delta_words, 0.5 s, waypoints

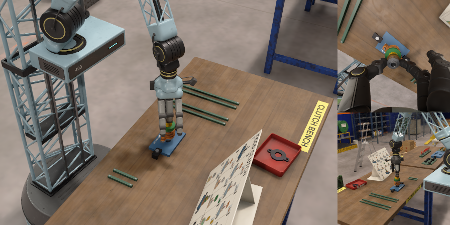R 13 1111 1301, 0 100 -2, 13 -2 -99, 28, tips 0 -28 176, 30 95 177, 0 23 178, -30 95 176. Base. Camera 1256, 1 65 76, 100 -1 0

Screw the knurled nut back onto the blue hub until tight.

R left 1 up 1 cw 57 close 15t500512496i500500500m500484494r500500500
